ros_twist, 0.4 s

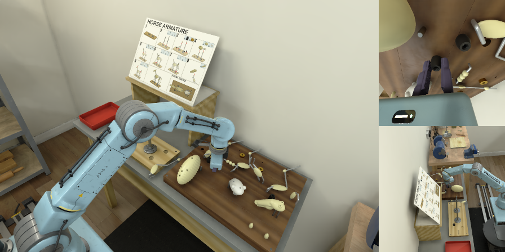R 642 -193 30, 1 -1 -100, 87 50 0, 20. Base. Camera 65 -464 714, 64 46 -61, 62 -78 6

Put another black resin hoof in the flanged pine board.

twist: {linear: {x: -0.103, y: 0.011, z: 0.143}, angular: {x: 0.01, y: 0.00, z: 0.03}}
gripper: {position: 0.000}
cmd_vel: {linear: {x: 0.000, y: 0.000}, angular: {z: 0.000}}
